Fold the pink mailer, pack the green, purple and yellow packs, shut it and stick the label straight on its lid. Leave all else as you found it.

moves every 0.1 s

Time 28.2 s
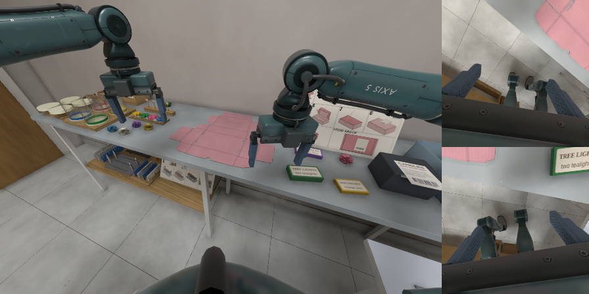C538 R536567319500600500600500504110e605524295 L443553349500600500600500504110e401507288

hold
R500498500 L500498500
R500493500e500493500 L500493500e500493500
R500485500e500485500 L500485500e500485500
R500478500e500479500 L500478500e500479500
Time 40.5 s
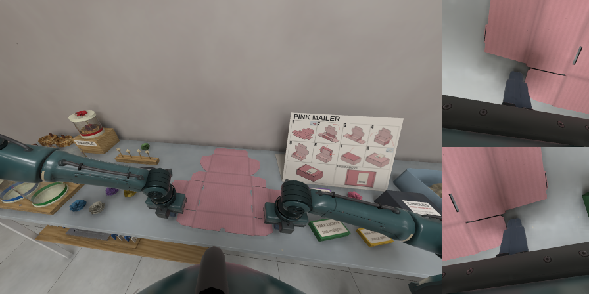C538 R549630309506599513599495487000e615576275 L457631319496599515599505487000e397538294

R496502501 L505502500
R493501502 L509501500
R490501500 L510501498500501499500
R489501491 L504501492
R490501482500501501500 L499501486500502499500e496498497
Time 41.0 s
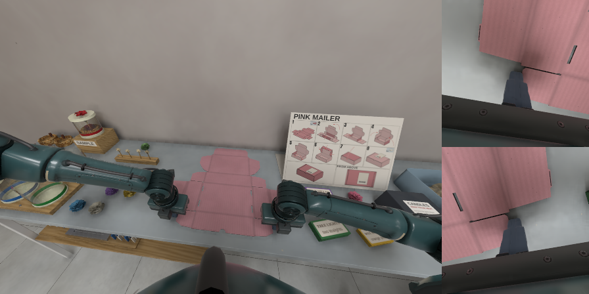C538 R547630307508599513599494487000e613577276 L459631317496599515599506486000e398539295

R491501483 L501501486
R494502491 L504501492
R496502497 L506499496
L506495497
L508487497
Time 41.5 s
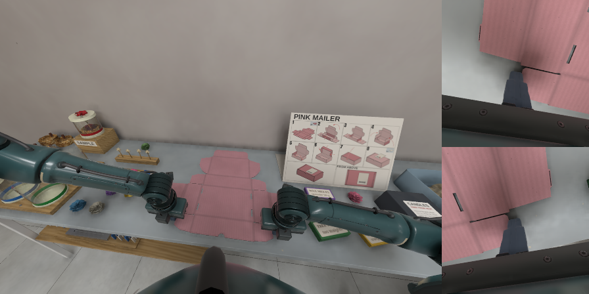C538 R546630304508599513599494486000e613578276 L459630315495599515599507486000e398538294

L511479498
L515477497
L518479496499501497500
L519485496498501490500
L520491496497501483500
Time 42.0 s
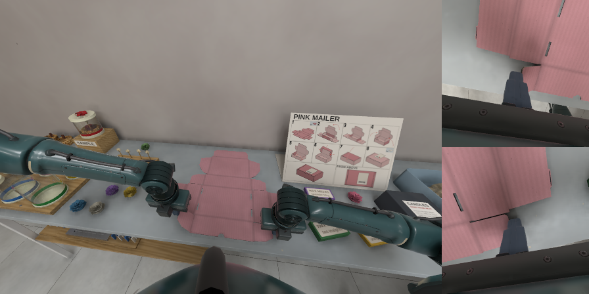C538 R546630304508599513599494486000e613578276 L464620314502599514599500485000e397533294

L525499495497501480500e486507490
L531507494497501482500
L532511496498500488500
L532515495499500494500
L528522496
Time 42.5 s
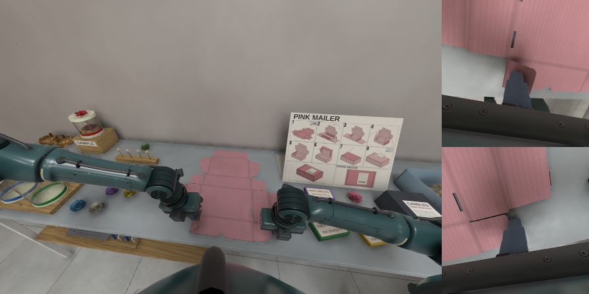C538 R546630304508599513599494486000e613578276 L480624311524597510596478485000e398539295

R497502498 L522525497
R494502499 L512517498
R491501499 L505507499
R490499499
R490495499
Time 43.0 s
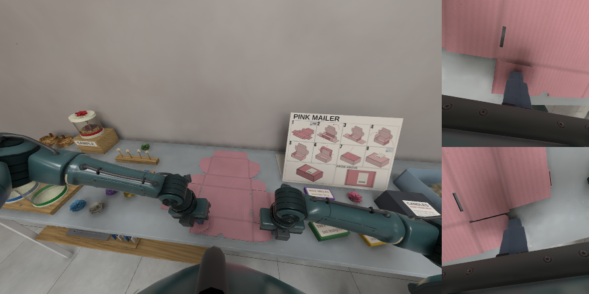C538 R545630304510599513599492486000e611579277 L484629311523597511597479485000e403544298

R489487500
R487479502 L503504499
R483477502
R480479502501499504500
R479485503502500510500
